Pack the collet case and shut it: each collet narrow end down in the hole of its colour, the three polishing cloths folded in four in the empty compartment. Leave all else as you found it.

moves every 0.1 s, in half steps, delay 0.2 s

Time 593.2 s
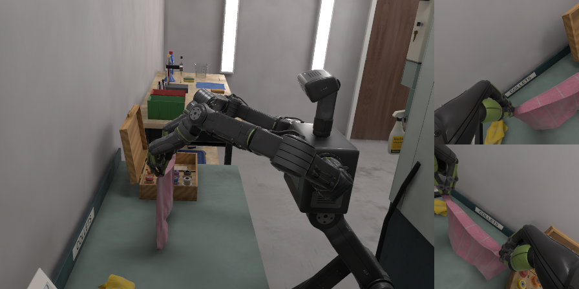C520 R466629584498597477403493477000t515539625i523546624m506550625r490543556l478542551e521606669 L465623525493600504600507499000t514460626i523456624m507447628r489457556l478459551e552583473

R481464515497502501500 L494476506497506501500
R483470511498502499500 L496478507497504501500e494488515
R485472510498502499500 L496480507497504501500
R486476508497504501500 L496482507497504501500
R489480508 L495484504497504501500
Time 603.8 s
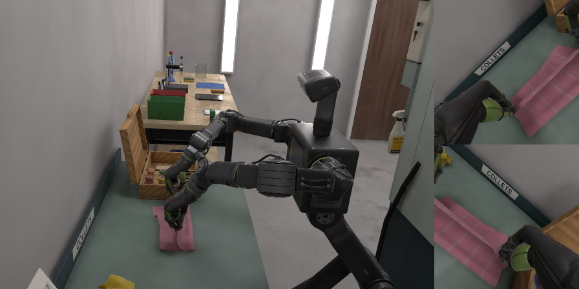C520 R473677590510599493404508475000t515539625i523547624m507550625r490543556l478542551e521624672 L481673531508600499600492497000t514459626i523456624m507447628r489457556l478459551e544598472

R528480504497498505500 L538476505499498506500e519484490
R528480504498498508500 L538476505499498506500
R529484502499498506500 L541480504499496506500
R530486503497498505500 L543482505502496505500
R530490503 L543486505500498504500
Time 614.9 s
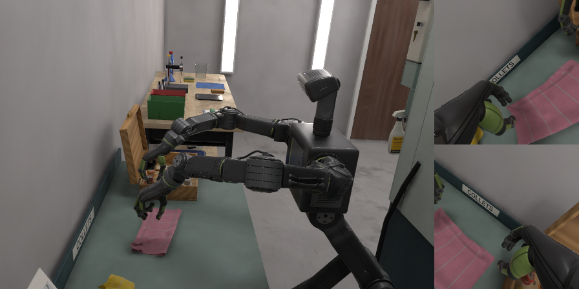C520 R449664594501598482403496476028t515525624i523568625m506569625r490540566l479539560e520620670 L458666533500600499600500493028t515475624i524432626m506431625r490459566l478461559e537598479

L501498498
hold
B500499500
B500493500
B500484500
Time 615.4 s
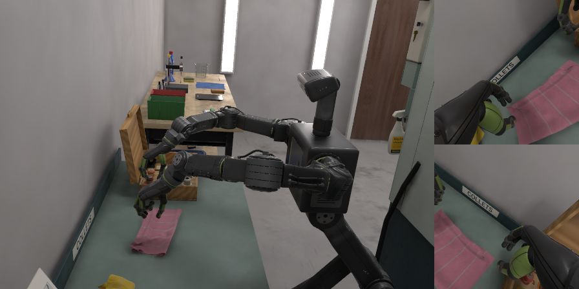C520 R449663594500598482403496477028t515525624i523568625m506569625r490540566l479539560e520620670 L458666533500600499600500493028t515475624i524432626m506431625r490459566l478461559e537598479

B500472500
B500462500
B500453500
B500446501
B500442501
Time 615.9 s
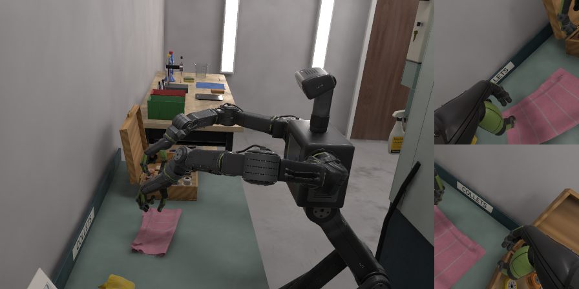C520 R448663611500598482403496477028t515525624i523568625m506569625r490540566l479539560e519620687 L457666549500600499600500493028t515475624i524432626m506431625r490459566l478461559e535598496

R503498499 L503498499 B500441501
B500441500
B500443500
B500448500
B500456501
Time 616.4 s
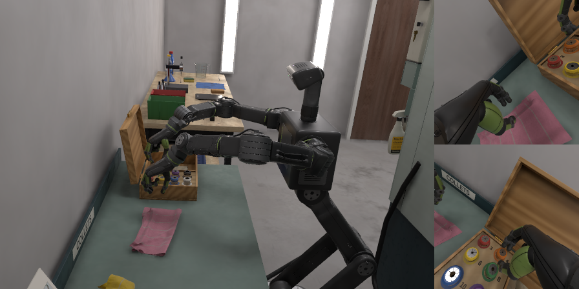C520 R446663642501598482403496476028t515525624i523568625m506569625r490540566l479539560e517620719 L455666581500600499600500493028t515475624i524432626m506431625r490459566l478461559e534598527

B500465501
B500474500
B500486500
hold
hold
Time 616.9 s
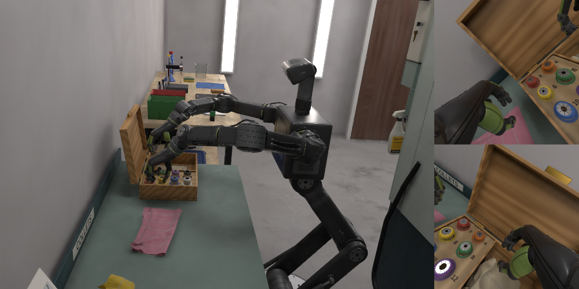C520 R445663660501598481403496476028t515525624i523568625m506569625r490540566l479539560e516620736 L454666599500600498600500493028t515475624i524432626m506431625r490459566l478461559e534598545

hold
hold
hold
hold
hold
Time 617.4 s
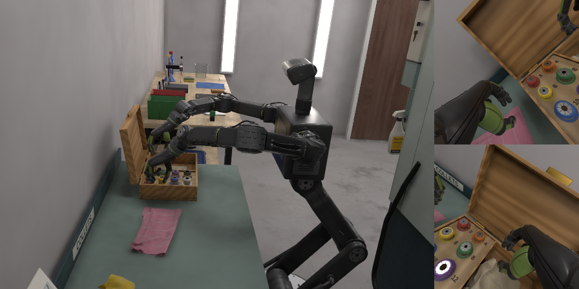C520 R445663659501598482403496476028t515525624i523568625m506569625r490540566l479539560e516620736 L454666598500600499600500493028t515475624i524432626m506431625r490459566l478461559e533598545

hold
hold
R507494495496504500500t500491500i500509500m500509500 L515504494502492501500t500503500i500497500m500497500
R513492489491508500500 L529512488502482501500
R516490484489510499500 L538516484502476501500m500498500
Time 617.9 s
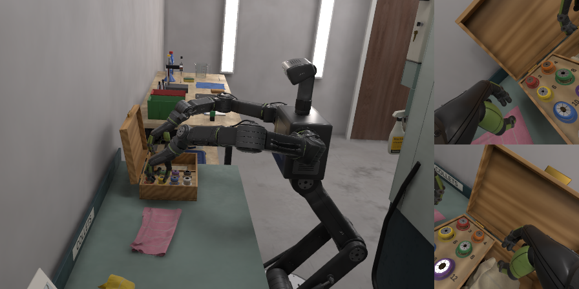C520 R445663659500598480403496477032t515524624i524570625m507570625r490540566l479539560e516620736 L455666597500600499600500496029t515475624i524431626m506431625r490459566l478461559e534598544

R517488482489512499500 L542518482504474502500
R518488480488512498500 L543522480504472500500
R519488481487512500500 L544524481503472499500
R518488483487512500500 L544524483503472499500
R518488480485512499500 L541524483503472499500
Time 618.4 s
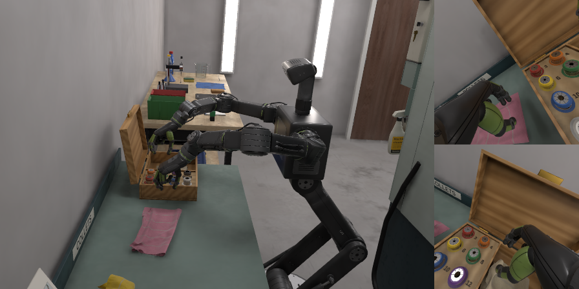C520 R449660653499595470401495489046t515516624i523577625m507578625r490540566l479539560e516621737 L466672592499600502598500521034t515478624i524429626m506428625r490459566l478461559e538599539

R520490476483514498500 L535528485502474501500
R521490473480516498500 L531532489502480501500
R522492468475516500500 L525538491500484500500
R523492467472516501500 L521542495500486500500e485516510
R520494472475516500500 L513536500500490500500
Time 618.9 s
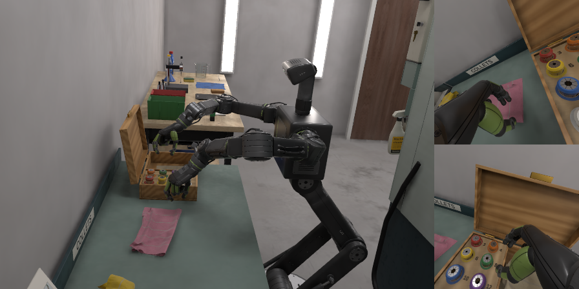C520 R454658646494588453400495503046t515516624i523577625m507578625r490540566l479539560e516623737 L475681588498600503591500541034t515478624i524429626m506428625r490459566l478461559e538603537

R518496476479514500500 L509530500500494500500
R514498483486508501500 L504520500
R509498491490504501500 L503510499
L502502501
hold
